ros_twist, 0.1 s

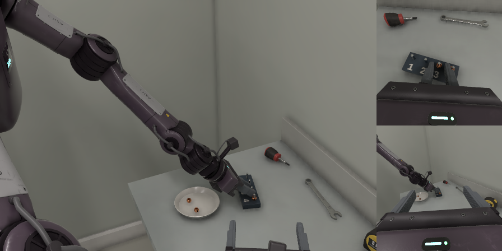R 522 -275 253, 39 92 -7, 92 -39 0, 110. L 646 87 33, 71 1 -70, 1 -100 0, 24. Camera 250 -806 842, 22 83 -52, 96 -29 -6

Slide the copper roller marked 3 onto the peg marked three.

right_twist: {linear: {x: 0.000, y: 0.000, z: 0.000}, angular: {x: 0.00, y: 0.00, z: 0.00}}
right_gripper: {position: 0.110}
left_twist: {linear: {x: -0.089, y: -0.001, z: 0.098}, angular: {x: 0.00, y: 0.00, z: 0.00}}
left_gripper: {position: 0.024}
